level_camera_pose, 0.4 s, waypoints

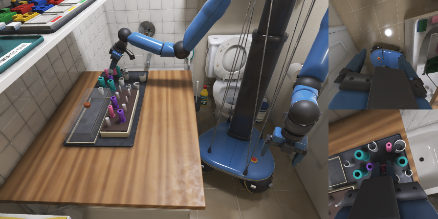R -340 576 1084, -49 87 8, 17 0 99, 19. L 401 628 432, 0 100 0, -89 0 46, 94. Camera 683, -3 66 75, 100 4 0
R415644521451587508517500599019 L600657358500600500411500546094

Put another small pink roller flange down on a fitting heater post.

R421632503450587502504500600015 L600657358500600500410500544094
